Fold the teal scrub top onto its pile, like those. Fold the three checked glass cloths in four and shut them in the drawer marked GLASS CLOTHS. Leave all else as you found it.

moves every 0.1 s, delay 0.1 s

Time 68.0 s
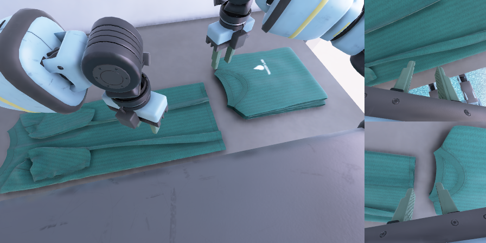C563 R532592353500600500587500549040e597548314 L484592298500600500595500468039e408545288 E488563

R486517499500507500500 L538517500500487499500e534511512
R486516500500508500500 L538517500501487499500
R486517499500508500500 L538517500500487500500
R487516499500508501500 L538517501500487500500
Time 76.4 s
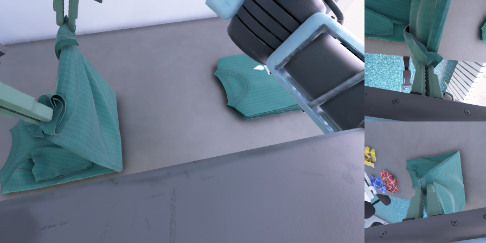C563 R442550339448585490583553516008e534534315 L451550283528596505594471519003e373536258 E488563

hold
hold
hold
hold
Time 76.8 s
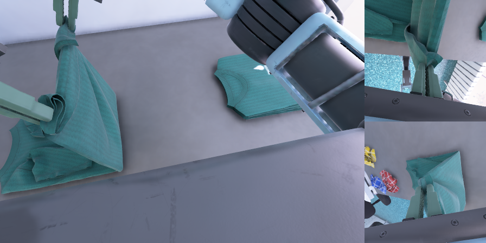C563 R442550339448585490583553517008e535534315 L451550283529596505594470519003e373536258 E488563

hold
hold
hold
hold
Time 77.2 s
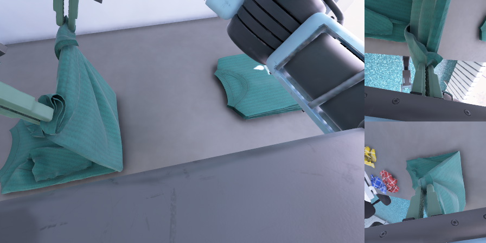C563 R442550339448585490583553517008e535534315 L451550283529596505594470519003e373536258 E488563

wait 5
R500500501
R501500501 L501500501 B500501500
R502500500 L502500501 B500502500
R502500500 L502500500 B500503500
